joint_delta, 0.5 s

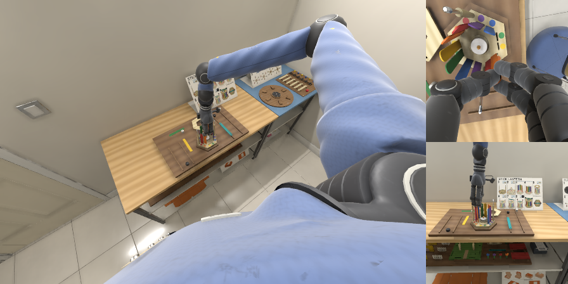R joints 90 39 -111 108 -68 -1 -26, 678 -181 179, -7 7 -100, -100 -6 6, 0, tips 0 -7 175, 15 5 176, -15 6 177. Torso joints 872. Base. Head -20 55. Camera 125 -31 897, 53 -19 -82, -34 -94 0

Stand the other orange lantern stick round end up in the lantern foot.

R492496497493505499474500t500507497i500496498m500492496 B500500500 E501500
